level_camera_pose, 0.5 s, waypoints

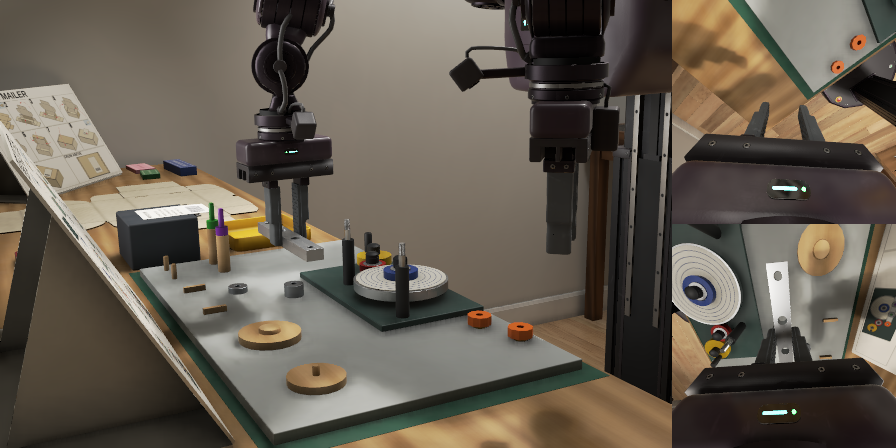R -69 237 980, 0 100 -1, -91 0 -42, 21. L 198 178 703, 0 100 0, 35 0 94, 42. Base. Camera 342, -1 23 97, 100 3 0
R483559495500600499409500458021 L550545426500600500535500594042 B500500500

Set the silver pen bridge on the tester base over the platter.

R508549490500600500409500459000
